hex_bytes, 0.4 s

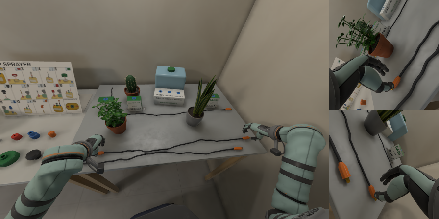R 461 466 290, 19 97 15, -43 -5 90, 28, tips 12 19 104, 20 60 105, 5 59 105. L -248 467 197, -20 98 5, -2 5 -100, 28, tips 12 -19 104, 20 -59 105, 5 -59 105. Base. Head -16 34. Camera 517, 5 72 69, 100 -6 0

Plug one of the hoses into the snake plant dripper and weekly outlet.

85C7FD9BA800800800A648008008008008008008008008008688019B081D7FF818A78800800800800800800800800800800800800800800
